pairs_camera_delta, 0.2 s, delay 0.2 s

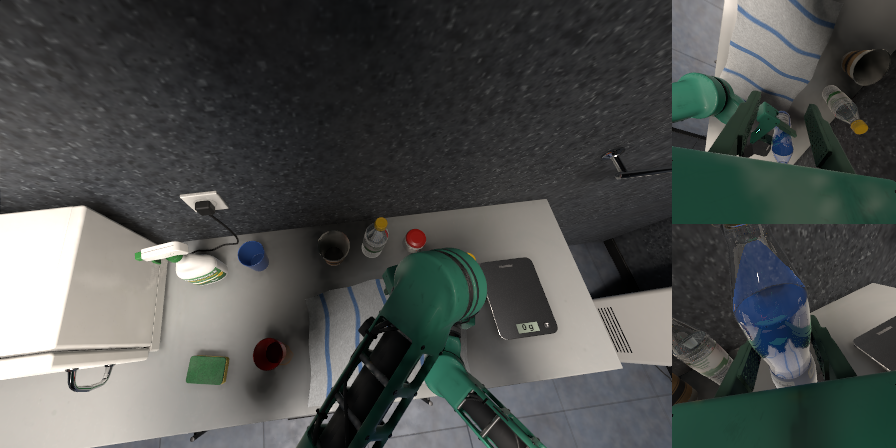R 281 106 719, 24 -82 52, 97 22 -9, 55. L 116 162 551, 0 38 93, -30 -88 36, 58. Base. Head -22 68. Camera 866, 0 -38 -93

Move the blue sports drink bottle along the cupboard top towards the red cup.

R: position x=-98 y=+48 z=-17 rotation rx=+0.3 ry=-5.9 rz=-13.9 grip=-5 | L: position x=+4 y=-1 z=+9 rotation rx=+0.0 ry=+6.7 rz=+16.8 | base forward=+0 left=+0 turn_left=+0.0
